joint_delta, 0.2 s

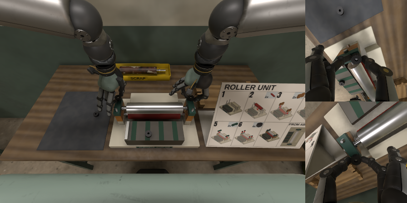R joints 126 35 -118 122 -70 21 113, 446 -163 135, -1 0 -100, 49 87 -1, 22, tips 0 -21 144, 23 82 144, 0 19 146, -23 86 141. L joints 130 30 -124 123 -63 23 -32, 445 148 134, 0 1 -100, 87 -50 0, 22, tips 0 21 145, 23 -83 143, 0 -19 146, -23 -80 144. Torso joints 713. Base. Head 0 55. Camera 126 0 558, 57 0 -82, 0 -100 0

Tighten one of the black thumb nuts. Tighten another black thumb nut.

R490507514497487498748485t500502499i500501500m500497499r500499501 L520490475503527506256486t500498499i500501500m500503499r500499499 B500500500
